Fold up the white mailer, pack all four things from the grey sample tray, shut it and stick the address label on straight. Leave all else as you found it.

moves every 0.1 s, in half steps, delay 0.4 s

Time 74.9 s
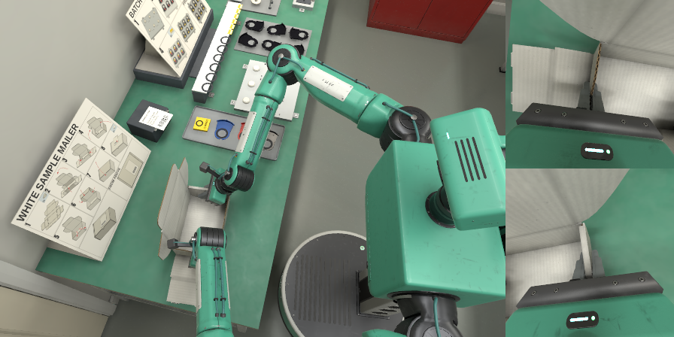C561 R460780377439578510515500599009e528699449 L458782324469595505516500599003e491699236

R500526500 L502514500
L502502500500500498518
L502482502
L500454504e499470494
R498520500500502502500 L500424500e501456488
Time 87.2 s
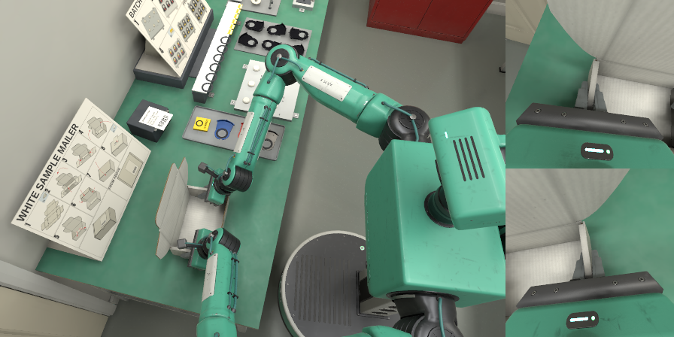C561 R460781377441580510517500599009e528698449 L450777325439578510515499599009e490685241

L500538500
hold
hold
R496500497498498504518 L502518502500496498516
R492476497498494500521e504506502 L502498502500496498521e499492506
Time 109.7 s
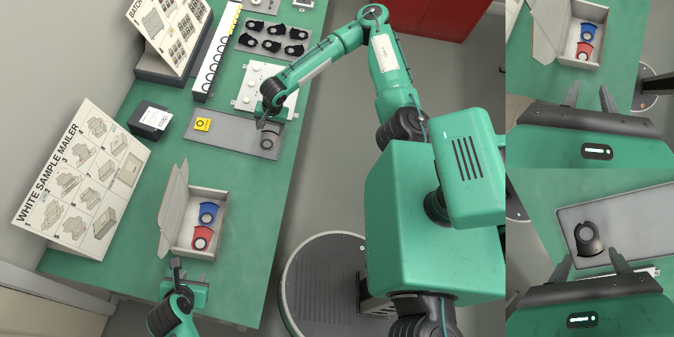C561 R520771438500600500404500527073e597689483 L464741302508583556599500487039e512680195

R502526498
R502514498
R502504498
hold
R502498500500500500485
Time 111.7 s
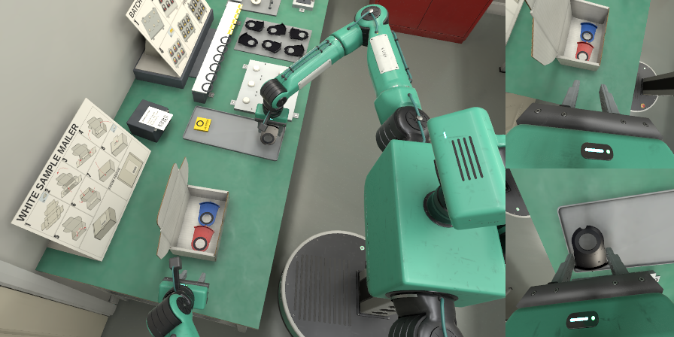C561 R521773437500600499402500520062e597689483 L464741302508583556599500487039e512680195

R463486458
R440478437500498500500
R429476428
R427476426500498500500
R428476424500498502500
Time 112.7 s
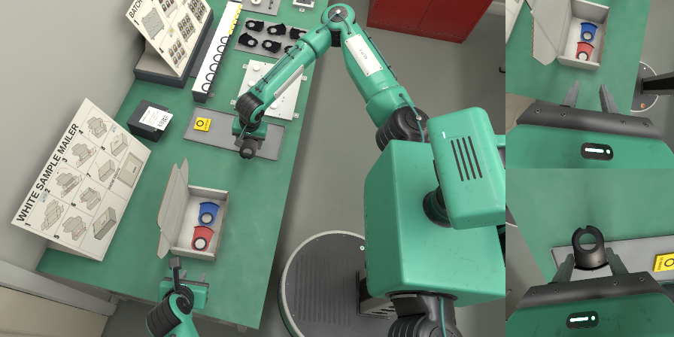C561 R498767415500600500402500519062e564684475 L464741302508583556599500487039e512680195

R445484412
R452488405498498502500
R462494402498498500500e425496431
R470496399e429494426
R474498398e432502424
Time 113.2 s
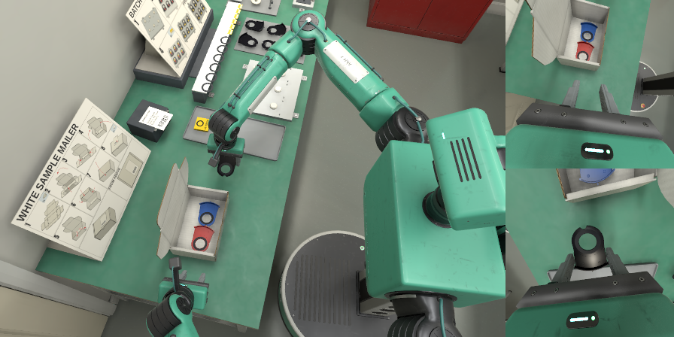C561 R480761395500600500401500517062e541681461 L464741302508583556599500487039e512680195

R475500396e436504419
R476500398
R474500398
R473502396
R479522410e455518415
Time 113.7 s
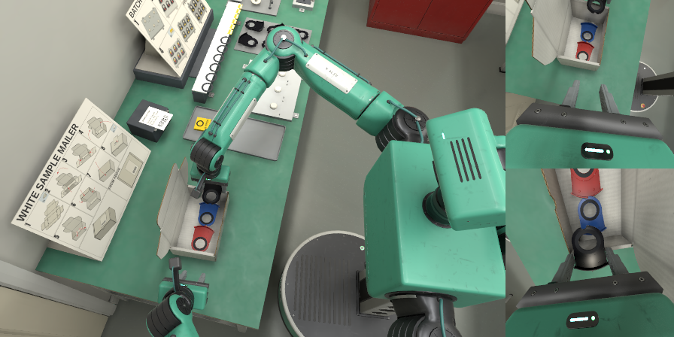C561 R471761369500600500401500516062e523680442 L464741302508583556599500487039e512680195

R486552435
R494572465
R499572488
R500556500
R502542502
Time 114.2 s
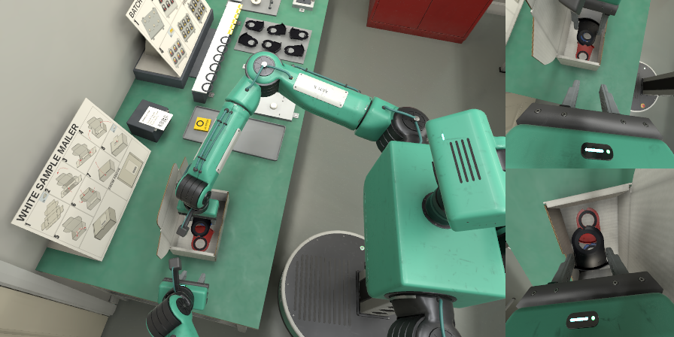C561 R464766345500600500401500516062e511684421 L464741301508583556599500487039e512680195

R502524502500500500511
R502510502
hold
R502498502
hold
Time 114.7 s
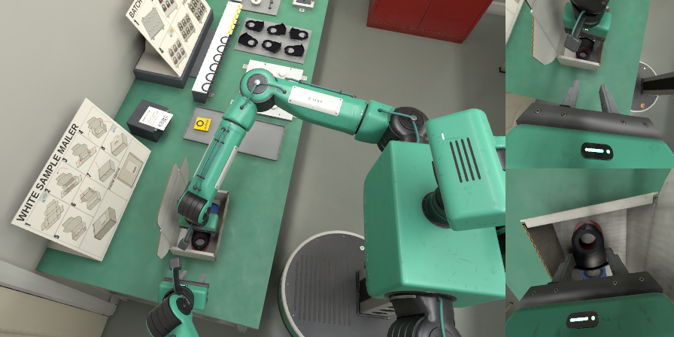C561 R464780343500600500401500516067e509693418 L464741301508583556599500487039e512680195

hold
R502462502e500476504
R503424506e503456512 Le497500504
R505404522e511444525
R511414543
R515442573
R518476599500500500503
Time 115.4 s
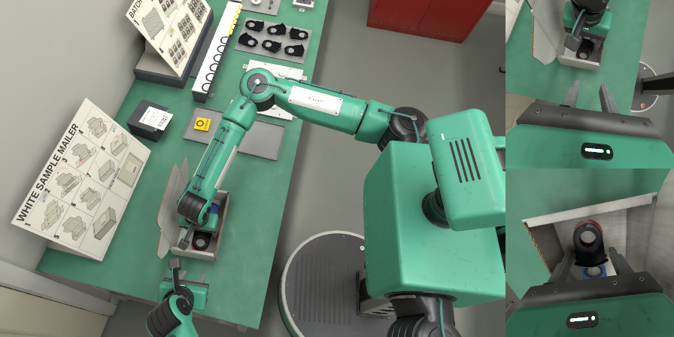C561 R464773344500600500401500516073e509688419 L464742301508583556599500487039e512680195

R520496612e549496585
R520498614e555496584
R522496612e556500578
R522498612e557502572
R522498612e563500571
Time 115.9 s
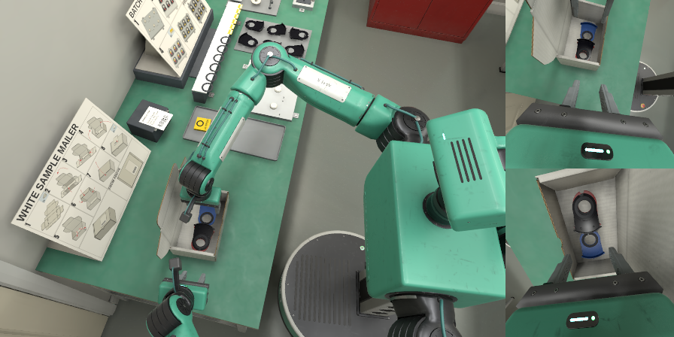C561 R468761363500600500401500516076e519681437 L464742302508583556599500487039e512680195

R520498612e562502563
R512498611e561504557
R501500611e554506546
R487502608500502500500e543510535
R475502608500502500497e531510524
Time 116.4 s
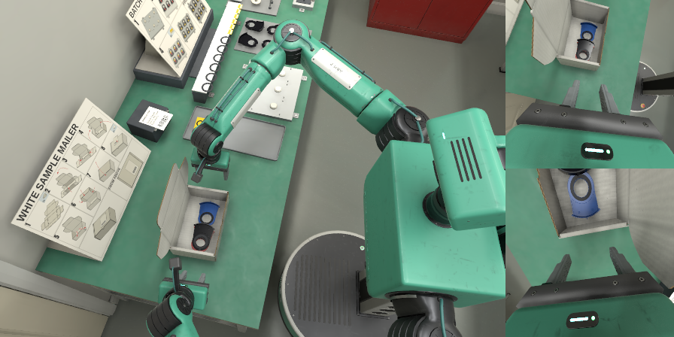C561 R473761392500600499401500516076e536680456 L464741302508583556599500487039e512680195

R464504605e518510514
R458504604502502500496e507510505
R456504600e496510498
R456504600e494514497
R458512602500502502500e487518494
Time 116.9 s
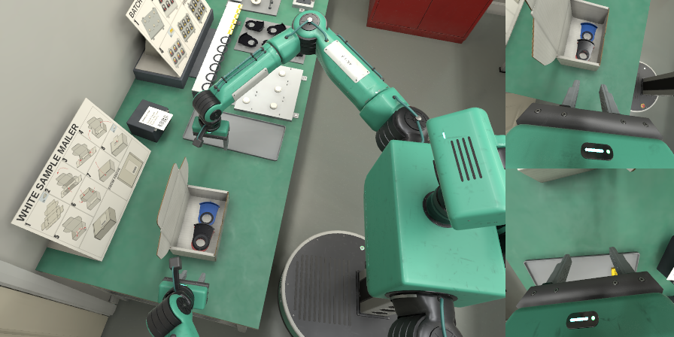C561 R469762420500600499401500517073e547682466 L464742302508583556599500487039e512680195

R463522593e485516490
R478534567e483524490
R490540535e487526492
R500528514e493516495
hold
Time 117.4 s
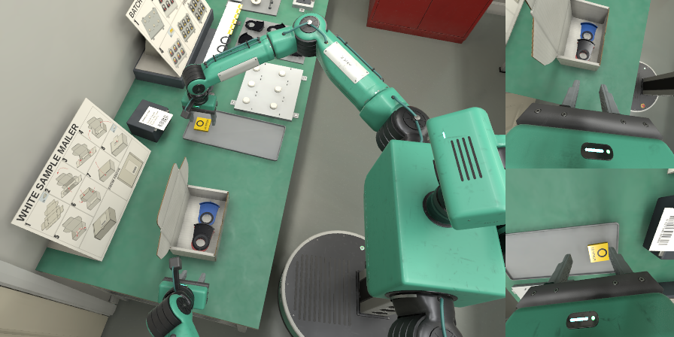C561 R458765447500600499402501519071e546685465 L464742302508583556599500487039e512680195

hold
R504498498
hold
hold
R500498496
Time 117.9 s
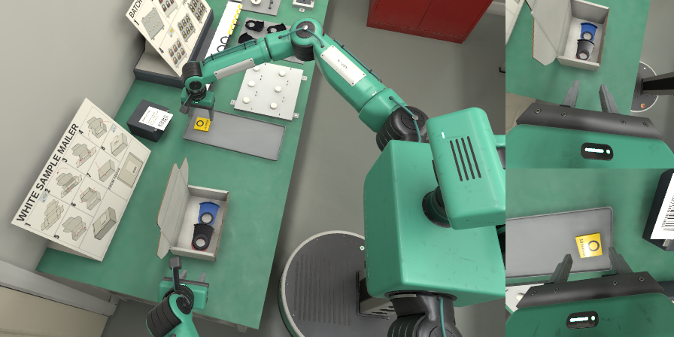C561 R457771452500600499402500518071e546688465 L464741302508583556599500487039e512680195

hold
hold
hold
R504518500
R506540499
R504546498
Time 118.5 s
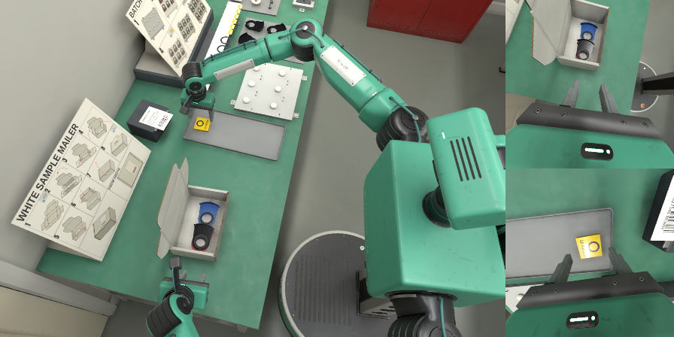C561 R457771452500600499402500518071e545688465 L464741302508583556599500487039e512680195

R502540498
R502532498
R504526500
R502514498
R502504498
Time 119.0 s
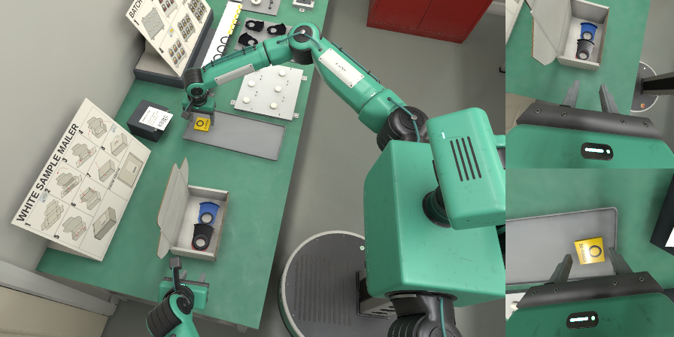C561 R457779452500600499402500519071e544692464 L464741302508583556599500487039e512680195

hold
R502498500500500500482
hold
hold
hold
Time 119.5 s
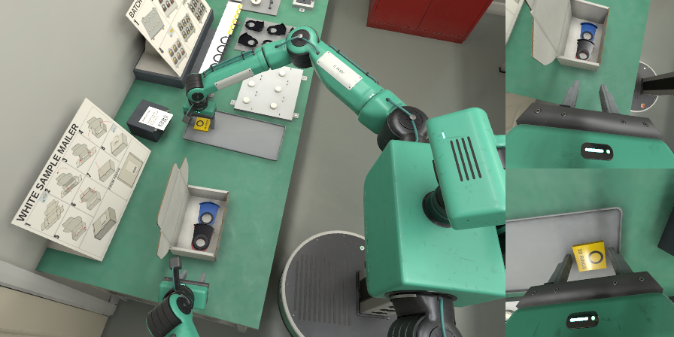C561 R457783451500600499402500518071e544694463 L464741302508583556599500487039e512680195

R504494498
R502476498
R502458500e498480500
R502448500
R502452500
R502470500
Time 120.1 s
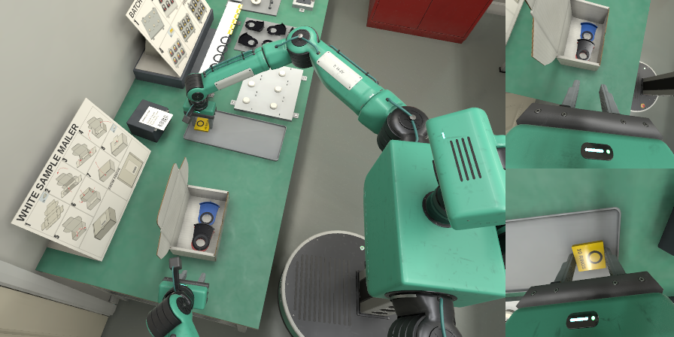C561 R457782451500600499402500518055e544694464 L464741302508583556599500487039e512680195

hold
R502498500
hold
R503496494
R518488464
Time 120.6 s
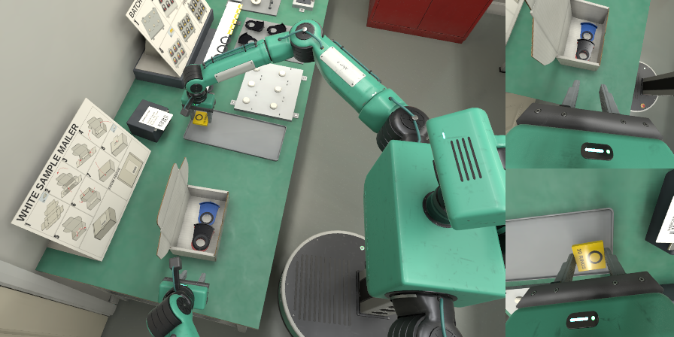C561 R457773452500600499402500518055e545690465 L464741302508583556599500487039e512680195

R532478430
R541472406500498500500e506478503
R542470398e502476500
R542470396500498500500e493482495
R542470398e491486493
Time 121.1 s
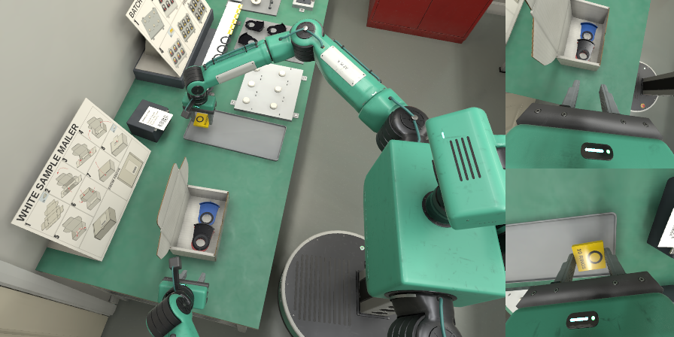C561 R460772445500600499402500519055e547688466 L464741302508583556599500487039e512680195

R542472398500498500500e484484488
R540472396e478484483
R531478393e464486472
R517482391
R502490387
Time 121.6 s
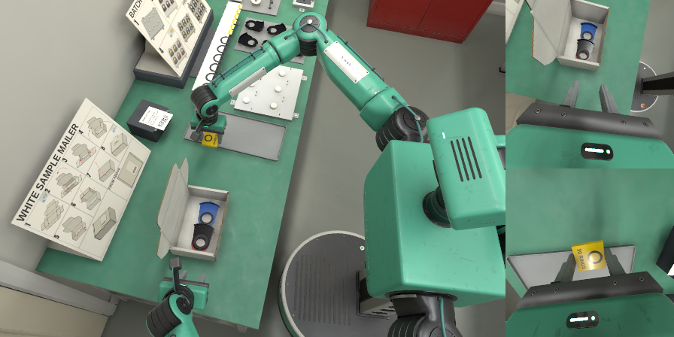C561 R470764418499600500401499517055e547683465 L464742302508583556599500487039e512680195

R492496388
R486498389e431498432
R483500389e430498424
R483500389e434500419
R483506393
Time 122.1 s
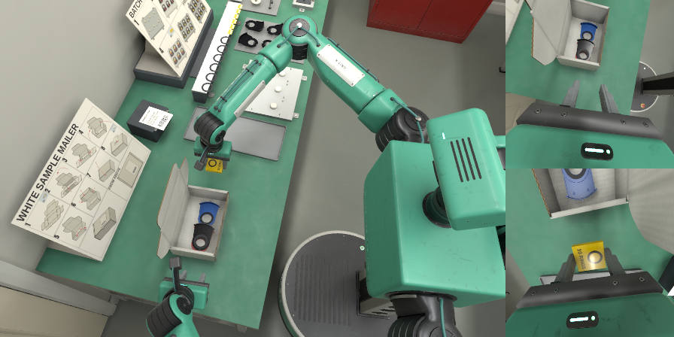C561 R472761390500600500401500517055e534681455 L464741302508583556599500487039e512680195

R488534415
R491564441
R496580470
R499572490e485542478
R502554502e492528487
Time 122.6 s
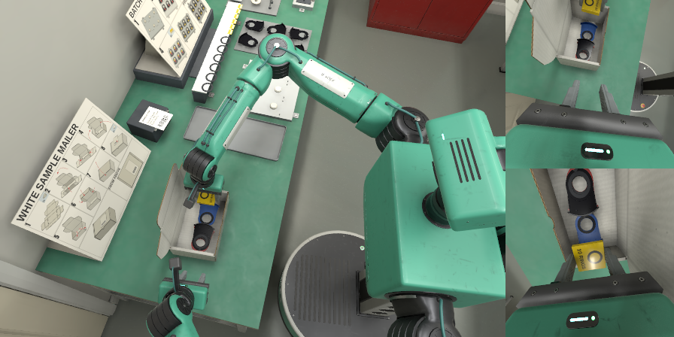C561 R467764363500600500401500517055e519682436 L464741301508583556599500487039e512680195

R502536502500500500518
R504518502
hold
R502500502
hold
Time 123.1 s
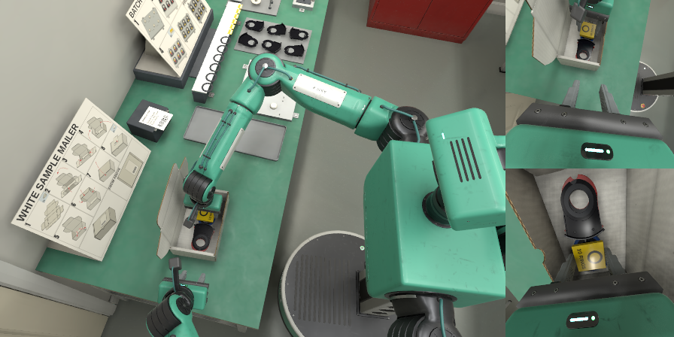C561 R466780359500600500401500517055e515691431 L464741302508583556599500487039e512680195

hold
hold
hold
hold
hold
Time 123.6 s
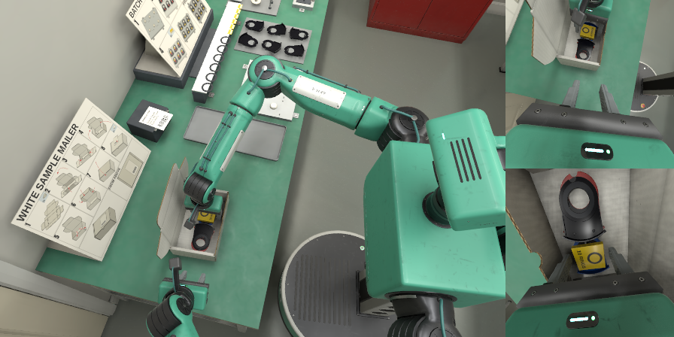C561 R467781359500600500401500517073e515691431 L464741301508583556599500487039e512680195

R502498504
hold
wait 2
R502462500
R502426502
R503400510e512448519
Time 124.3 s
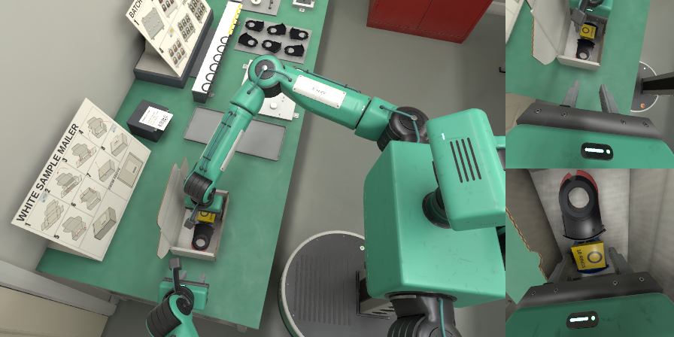C561 R467781359500600500401500517073e515691431 L464741301508583556599500487039e512680195

R509400525500500500495e520446528
R514410549e532454545
R519426574500500500494e546462561
R521438590
R523442592498500500495
